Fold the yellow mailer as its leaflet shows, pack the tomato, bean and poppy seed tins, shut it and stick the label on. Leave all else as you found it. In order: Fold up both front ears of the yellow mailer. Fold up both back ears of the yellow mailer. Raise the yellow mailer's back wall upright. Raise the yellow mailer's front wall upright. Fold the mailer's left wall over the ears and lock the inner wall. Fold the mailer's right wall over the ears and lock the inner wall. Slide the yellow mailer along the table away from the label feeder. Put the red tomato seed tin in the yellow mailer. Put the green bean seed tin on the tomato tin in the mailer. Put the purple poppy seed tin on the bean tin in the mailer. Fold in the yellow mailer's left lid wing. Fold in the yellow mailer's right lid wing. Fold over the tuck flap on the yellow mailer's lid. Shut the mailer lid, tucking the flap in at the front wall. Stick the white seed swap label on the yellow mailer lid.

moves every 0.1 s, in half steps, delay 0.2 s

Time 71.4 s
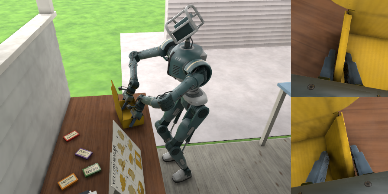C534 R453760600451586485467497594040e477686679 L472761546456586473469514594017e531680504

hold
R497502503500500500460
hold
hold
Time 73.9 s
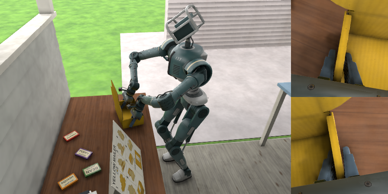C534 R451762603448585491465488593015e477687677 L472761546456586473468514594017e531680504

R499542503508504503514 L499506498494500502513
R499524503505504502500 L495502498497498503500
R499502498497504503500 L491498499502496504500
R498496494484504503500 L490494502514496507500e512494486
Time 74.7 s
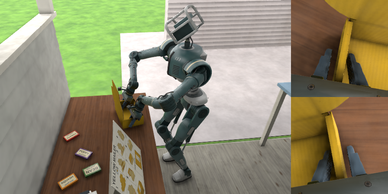C534 R452762602452586483466499594030e478687682 L470759546452586481465501594030e534680500

hold
R500500500500500500479 L500502500500500500478
hold
hold
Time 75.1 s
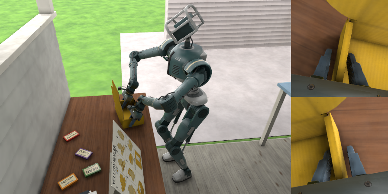C534 R452762602452586483466500594024e478687682 L470759546451586482466500594030e535680500

hold
hold
L501500502
R502500504 L500500504500502500500
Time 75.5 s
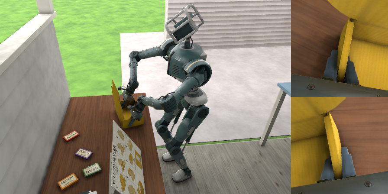C534 R451762602452586483466500594009e478687682 L470759546451586482465500594009e535680500

R503500527498510501500 L488500523500510500500
R508500553500518500500 L473500542500518500500
R508502569500524500500e511496545 L467502554499522498500
R509502570500524500500e513494545 L467502554500522500500e467498534
R509502572500524500500e515496546 L468502551500520500500
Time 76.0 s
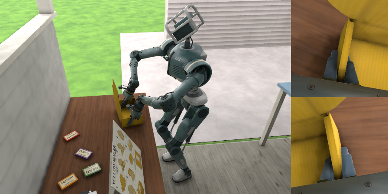C534 R453761610450586487474500597009e480687688 L466759552450586487474500596009e531680504

R510502574500526500500e518496547 L468502551499520498500
R510502574500526500500 L468502547499520498500
R510502574500528500500 L469502544497518499500
R510502578502528499500 L469502544497518499500
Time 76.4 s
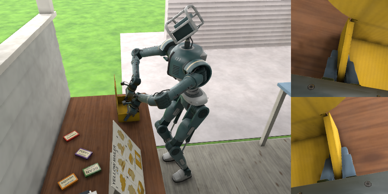C534 R455761624449586495491501600009e483686698 L459759564449586495489499599009e524680512

R509502577502528499521 L469502539498518501500
R504502555502520499500 L468504538498516501500e481496532
R505500531 L470504531498516501521
R518474505 L482502523
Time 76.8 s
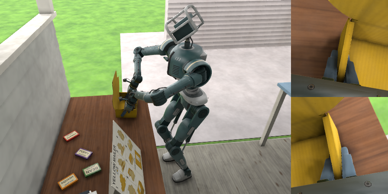C534 R457761637448586504508501600016e488685705 L453759577448586503504499600009e519680520

R533448497 L496498511500504500500
R540434496e497474508 L514470498
R541432495 L533444495
R541432495 L540432496
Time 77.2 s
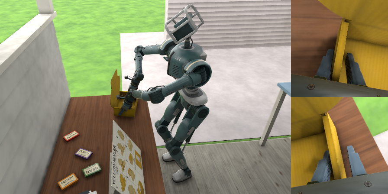C534 R462754639449586505511500599030e488682708 L450759580449586505510500599030e518679521

R542434497 L541432493e511454469
R540434496 L541432493
R538438497 L541432495
R525460498 L540432496
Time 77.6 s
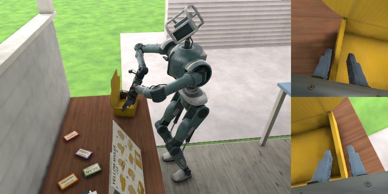C534 R471740638449586505511500599030e487678708 L459744579448585506510500599030e521670514

L537438495
R500500500 L523462497
L508486499
hold
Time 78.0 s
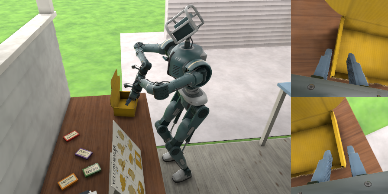C534 R475733637449586505511500599030e487677708 L467731578448585506510500599030e524663509

hold
R475468493501494502540e502500499 L528480473499492492540e515478480
R453436487502486499540e499456507 L554460444500484485540e538462457
R444418487502482499540e499438513 L568450429502478484540e552458445
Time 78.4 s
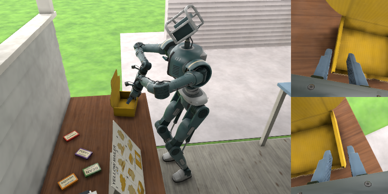C534 R474732637449586505511500599031e487677708 L468730578449586505510500600030e525662508

R447416488500482500540e504442515 L569452429501478482540
R458416494499478498540 L570454431500478480500
R466408502502474499540 L569450429501480482500
R481406506502472499539 L569450429501480482500
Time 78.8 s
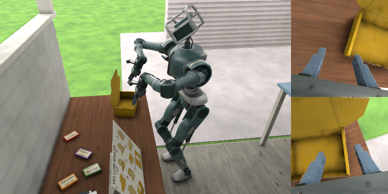C534 R463716635449586499498499600066e488665711 L481720564459591499495499600063e537654497

R491404510502472499500 L569450429501478482500
R499406513501472497500 L570450431500478480500
R504412514502474499500 L570450431500478480500
R503444507502484499500 L570450431500480480500e581484471
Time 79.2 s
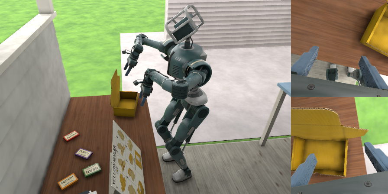C534 R460696636451587490478499597102e492658717 L496710549471596495480499598080e553649487

R501480502500494500500 L570450431501478482500e582488478
L568448431501478482500
R500502500 L564452437501480482500
L542470460
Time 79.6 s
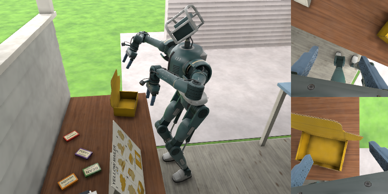C534 R460686638453587485468499595110e494656718 L510699535485599493465501594080e570648482

L517488484499496494500
hold
hold
L499502498500498500500
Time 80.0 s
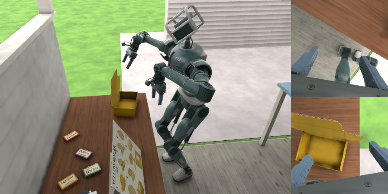C534 R460686638453587486468499595110e494656718 L518694528492599493459503591080e576648481

B501503505
B502509514
B504516525
B505522534
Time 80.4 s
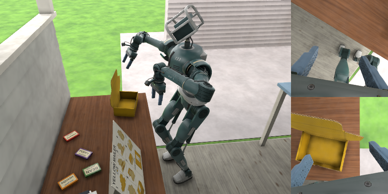C534 R460686636453587485467499595110e492656715 L518694527492599492458504591080e578648479

L501500497 B506527541
B507532548
B508534552
B508536555
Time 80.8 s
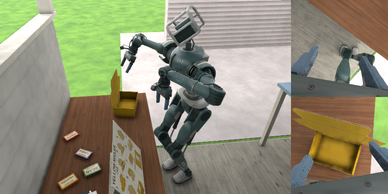C534 R459686614455587480458499591110e483656694 L529694511493599492449503586080e595648469

B507536555
B507535554
B507533551
B507530546
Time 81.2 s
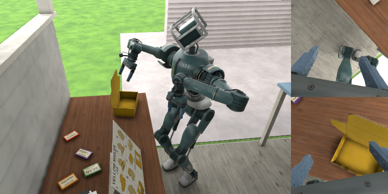C534 R463686579459587474444499583110e473656662 L548694489494599491436503576080e620648458

B506525539
B504519530
B503513520
B501506510
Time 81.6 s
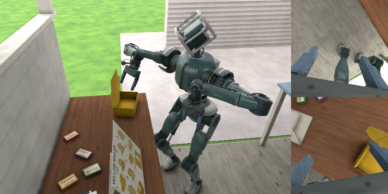C534 R470686552462587469434498575110e470656638 L566694473495599490426503568080e640648453

B504503508
B511506517
B522514534
B531521550
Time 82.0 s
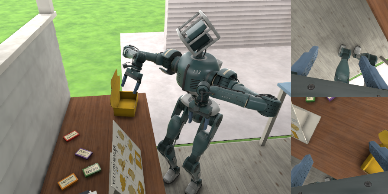C534 R472686545464587467431499572110e468656630 L571693470496599490424503565080e645648451

B538526562
B541529569
B542530572
B542530571
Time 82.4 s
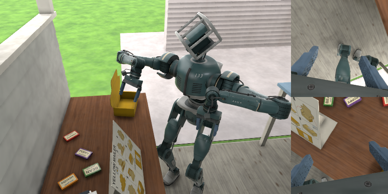C534 R475686511469587462421499561110e457656591 L584694452497599489415503553080e661648445

B539527565
B533522554
B525516541
B515510525
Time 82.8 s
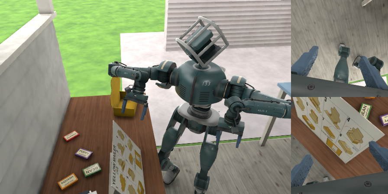C534 R486686469477587457410498544110e453656546 L605694432499599489406503535080e681648441

hold
hold
hold
hold
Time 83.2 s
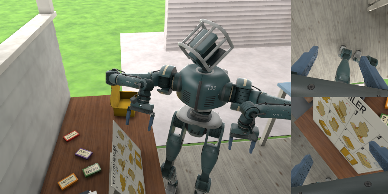C534 R492686456480587456408498538110e453656535 L612694427500599489404503529080e686648441

hold
hold
hold
R459502507500486500500
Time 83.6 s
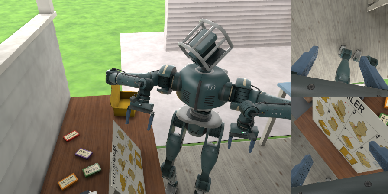C534 R491686457480587455408499539110e453656536 L612694428500599489404503529080e686648441

R418504511502470499500
R395504515502464499500
R396502512502462499500
R397500508503462501500
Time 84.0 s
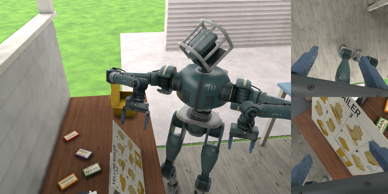C534 R480687459486588454403499526110e453660549 L612694428500599489404503529080e686648441

R396500506503462501500
R397502503503462501500
R398506500501464502500
R403524498501464502500
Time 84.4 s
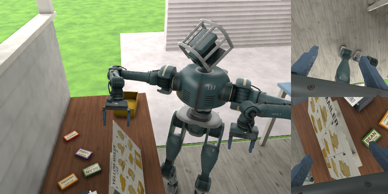C534 R458687460500589454400499499110e454661557 L612694428500599489404503529080e686648441

R412546499503466501500
R425570498503472503500
R437584496502476504500
R451594497501480502500e497512482
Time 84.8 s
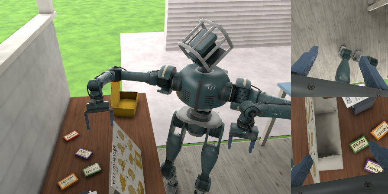C534 R439694461512590457404500474110e453663554 L612694428500599489404503529080e686648441

R458598499501484502500e498514479
R464600498501486502500e499518477
R467602499501486502500e498524470
R466604497500486500500e499524461
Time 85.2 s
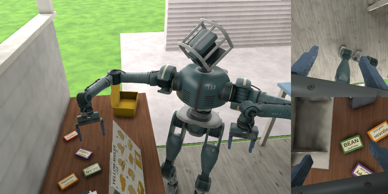C534 R429714460517590460408499460110e453666549 L612694428500599489404503529080e686648441

R466602497500486500500e503534455
R466600497501486502500e504536448
R469596498501488502500
R480560498
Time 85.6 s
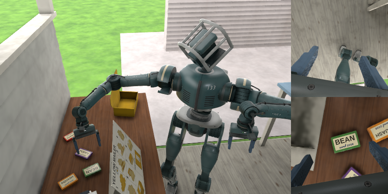C534 R422735460522590462413500451110e453673540 L612694428500599489404503529080e686648441

hold
R498500501
hold
hold
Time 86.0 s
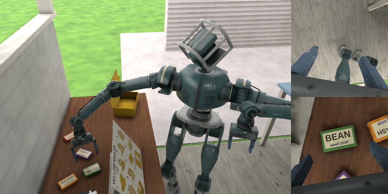C534 R419746460523590464415500447110e454677535 L612694428500599489404503529080e686648441

R507532491
R514562481
R518572475
R515562474500502500500
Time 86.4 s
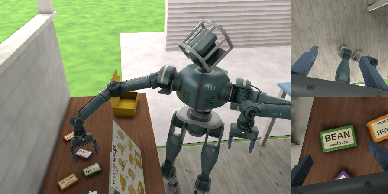C534 R420750459522590464415500447110e455680532 L612694428500599489404503529080e686648441

R514550477
R513540479
R509522485
hold
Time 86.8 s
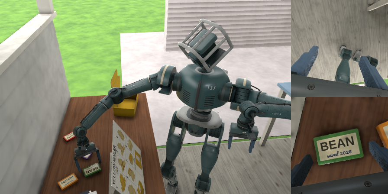C534 R423763454522590464415500448110e458686525 L612694428500599489404503529080e686648441

hold
hold
hold
R500500500500500500476
hold
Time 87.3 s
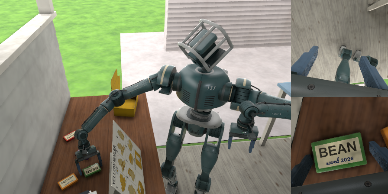C534 R424765453522590464415500448110e458686525 L612694428500599489404503529080e686648441

hold
hold
hold
hold
